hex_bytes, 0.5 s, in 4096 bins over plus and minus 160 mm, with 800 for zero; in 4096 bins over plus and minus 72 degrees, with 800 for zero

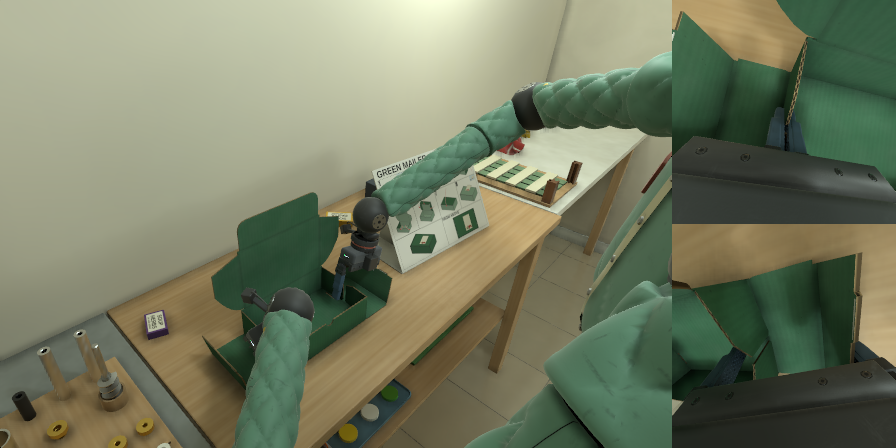R 58 742 879, -18 97 -18, 69 25 67, 110. L -151 746 689, -37 85 38, 72 0 70, 2. Base. Camera 770, 1 53 85, 100 -2 0

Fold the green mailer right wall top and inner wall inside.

7FB7276AF7FC7FD802000801800806800800800FFF800800800
